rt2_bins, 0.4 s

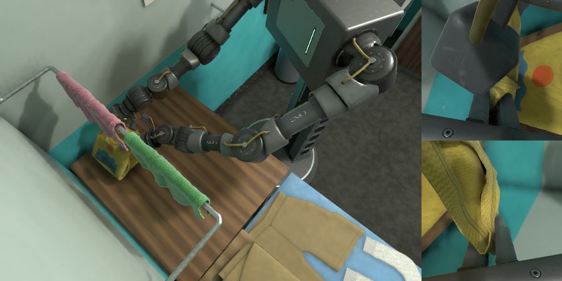R 834 -114 901, 83 3 -56, 53 26 81, 9. L 783 -10 901, 83 -34 -44, -53 -25 -81, 7. Base. Camera 635 570 1882, -15 -43 -89, -93 37 -2

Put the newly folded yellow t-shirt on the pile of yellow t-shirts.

0 116 121 117 128 128 128 245 116 121 117 128 128 128 255 128 128 128
